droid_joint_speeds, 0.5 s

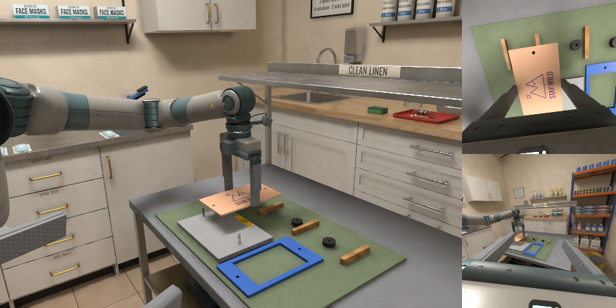R joints -5 41 42 142 -71 65 -8, 419 -284 310, 58 81 -7, 79 -58 -21, 128. L joints 67 53 -61 103 -102 103 75, 593 352 83, 0 1 -100, 49 -87 0, 115. Torso joints 694. Base. Camera 514 -543 479, 6 95 -30, 100 -7 -4

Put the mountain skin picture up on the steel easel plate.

[0.00, 0.00, 0.00, 0.00, 0.00, 0.00, 0.00, 0.00, 0.03, -0.04, -0.09, 0.27, 0.04, 0.01, -1.29, 0.18, 0.000, 0.000, 0.000, 0.000]
